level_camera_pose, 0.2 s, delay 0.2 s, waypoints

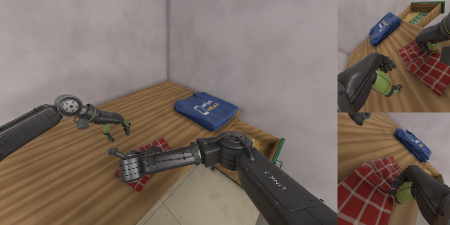R -65 519 330, 1 99 16, 46 -14 87, 0, tips 14 35 124, 21 47 125, 5 48 125, -13 47 122, -28 49 109. L -209 416 391, 9 100 -2, -81 6 -58, 50, tips 15 -14 124, 21 -79 125, 4 -80 126, -13 -80 122, -28 -82 109. Base. Head 0 36. Camera 1317, 0 59 80, 100 -1 0
R484630332501599516546486587000t500500500i500500500m500500500r500500500l500500500 L448604348509600498419506442050t500500500i500500500m500500500r500500500l500500500 B500500500 E500500

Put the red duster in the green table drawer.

R484630332498596527536475590000t506539479i497478488m501490494 L455610349505600496418502443050 E500501
